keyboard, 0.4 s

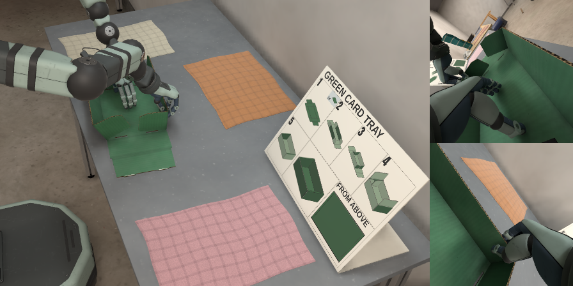R -125 933 1144, -5 100 -3, 92 6 40, 0, tips 13 32 104, 17 41 105, 2 41 103, -9 39 102. L -272 967 1247, 2 100 -2, -47 3 88, 81, tips 15 7 103, 18 -89 104, 3 -88 106, -11 -90 102. Base. Camera 982, 1 68 73, 100 -2 0

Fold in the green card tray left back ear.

R> thumb -1 0 0 index 0 -1 -1 middle 0 2 1 ring -1 1 0 L> a5 r34 w22 k1 q5 thumb -3 3 1 middle 0 -3 -1
